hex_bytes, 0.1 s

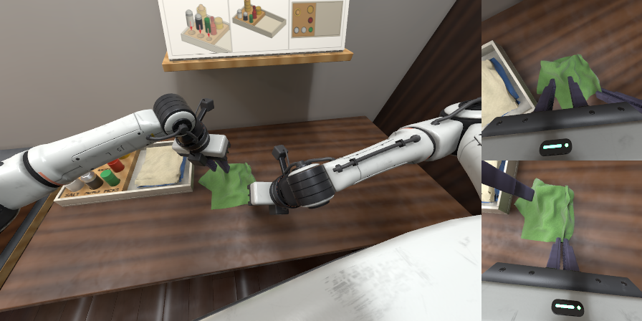R 45 476 259, -28 89 37, 96 24 14, 7. L -65 427 345, 22 93 28, 96 -14 -26, 32. Base. Head -19 49. Camera 1306, 0 75 66, 100 0 0

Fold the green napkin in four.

800800800800800800F697B97E67E97DB7F18C7BF1800800800800800
